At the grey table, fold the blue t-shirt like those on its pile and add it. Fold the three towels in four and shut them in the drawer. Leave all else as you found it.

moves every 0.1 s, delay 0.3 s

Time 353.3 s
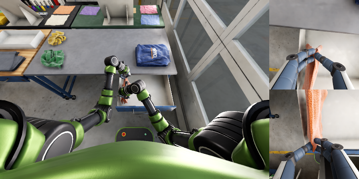C562 R477678329483598510598517501001t500489645i512507646m488507647e550654256 L477675376500599514600500502000t500509645i512494647m488494646e450646286 E500562

R511520499499500502500 L512520499504500505500
R517516499499499504500 L519515499504500507500t500477487i500513493
R523513499499499505500 L523512499503500509500
R524511499499499506500 L525511499503500510500i500512493
R523512499498500506500 L524512499502500510500
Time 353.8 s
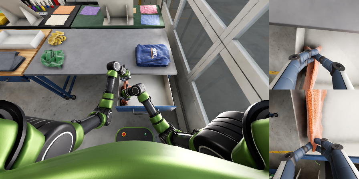C562 R480687329481598509598519501001t500489645i512507646m488507647e553654253 L480685377496598518600504502000t500507644i512502644m488494646e451647282 E500562

R522514500498500506500 L523514499502500510500
R520516500498500506500 L521516499502500509500
R520517500499499506500 L521517500502500508500
R519517499499499507500 L520517499501500508500
R519517499499499507500 L520517499501500508500
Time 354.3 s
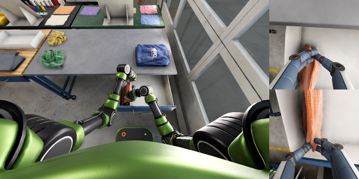C562 R489693329472596506596528501001t500489645i512507646m488507647e556654247 L490691377481596521598519502000t500507644i512502644m488494646e456647283 E500562

R519518499498500507500 L520517499501500509500
R519518500499500506500 L520517500501500509500
R519518500499500506500 L520518500501501509500
R518518499499499506500 L519519499501501508500
R518519499499499506500 L518518499500500508500
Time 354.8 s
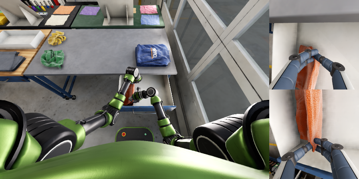C562 R497701329462593503593538501001t500489645i512507646m488507647e556654244 L498698377469593522595531503000t500507644i512502644m488494646e462645285 E500562

R517518499499499506500 L518518499500500508500
R515516499499500505500 L516515499500500507500
R511512499500500504500 L512512499501500506500
R506507499500500502500
hold
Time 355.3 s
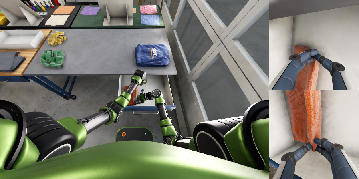C562 R504708329454589502589546501001t500489645i512507646m488507647e556654244 L505706377458588522590543502000t500507644i512502644m488494646e469641290 E500562

L500500499
hold
hold
hold
R500499499 L500499500
hold
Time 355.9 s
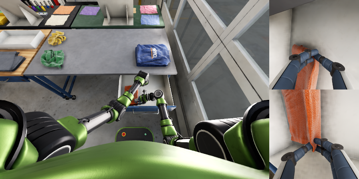C562 R506710330453588502588547501001t500489645i512507646m488507647e555654244 L507708377455587523589545503000t500507644i512502644m488494646e471640290 E500562

R502501499 L502500500
R505502499500500501500 L505502500500500501500
R509504499 L509504500499500502500
R511504499500500502500 L511505499499500503500
R513505499500500502500 L512505500500500503500
R513506499500500502500 L513505500500500503500
R513506499 L513506499
R513506499 L513506499500500501500
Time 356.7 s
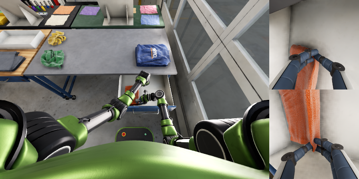C562 R509712329451587502587549501001t500489645i512507646m488507647e555654244 L510710377453586522588547502000t500507644i512502644m488493646e475637293 E500562

R513506499 L511508499
R512506499 L511508500
R510505499 L509507500
R508503499 L507504500
L503502499
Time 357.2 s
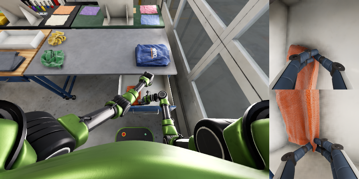C562 R515714329450587501587550501001t500489645i512507646m488507647e555654245 L515713377451584522587550502000t500507644i512502644m488493646e480632297 E500562

hold
hold
hold
hold
R500500499 L500500499
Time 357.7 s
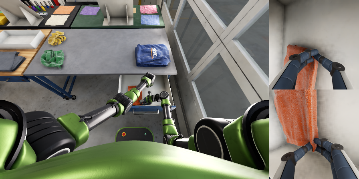C562 R517716330450587501587550501001t500489645i512507646m488507647e555654245 L518715377451585522587550502000t500507644i512502644m488493646e482630298 E500562

R501501499500500501500 L501501499
R502502499 L502502499500500501500
R503503499500500502500 L502503499
R504503499 L503504499500500502500
R505503499500500502500 L503505500
R504503498 L504505500501501501500
R504504498 L503506499501501501500
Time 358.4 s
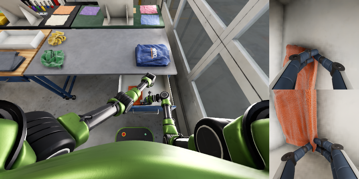C562 R518717330449586501586551501001t500489645i512507646m488507647e555654246 L519716377450584521586551502000t500507644i512502644m488493646e483628300 E500562

R504504499500500501500 L503505499
R503503499 L502504499500500501500
R502502499i500481491
L499502499
hold
